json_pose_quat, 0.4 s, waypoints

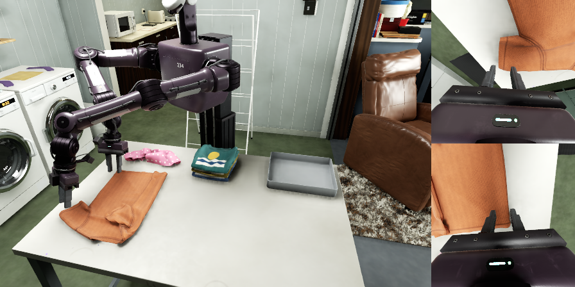R 470 -54 839, 22 14 -97, 50 -86 -1, 32. L 695 5 848, 29 3 -96, 0 100 3, 33. Base. Camera 876 901 1513, -63 -59 -51, -67 74 -1
{"right": {"position": [0.470, -0.054, 0.839], "rotation": [0.041, -0.957, -0.258, -0.125], "gripper": 0.032}, "left": {"position": [0.695, 0.005, 0.848], "rotation": [0.145, 0.001, 0.989, 0.017], "gripper": 0.033}, "base": [0.000, 0.000, 0.000]}

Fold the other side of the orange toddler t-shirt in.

{"right": {"position": [0.471, -0.054, 0.832], "rotation": [0.036, -0.957, -0.257, -0.128]}, "left": {"position": [0.698, 0.001, 0.834], "rotation": [0.157, 0.005, 0.987, 0.016]}}
